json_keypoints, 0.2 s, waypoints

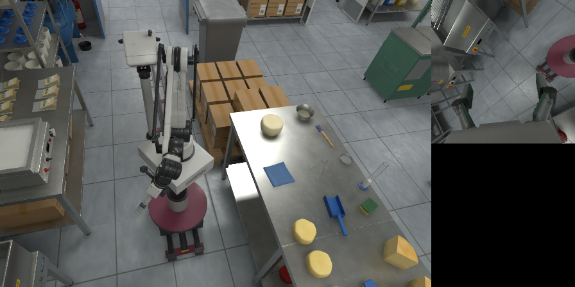R -378 -258 1161, -45 20 -87, 84 41 -35, 126. Base. Camera -616 -811 2308, 49 40 -78, 71 -70 8
{"arm": {"points": [-323.3, -281.8, 1264.8, -439.4, -287.8, 1186.0, -316.2, -227.9, 1135.3]}, "base": [0.0, 0.0, 0.000]}

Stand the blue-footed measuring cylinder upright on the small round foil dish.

{"arm": {"points": [-322.9, -282.1, 1264.4, -439.0, -288.2, 1185.5, -315.8, -228.3, 1134.8]}, "base": [-22.3, -36.8, 0.037]}
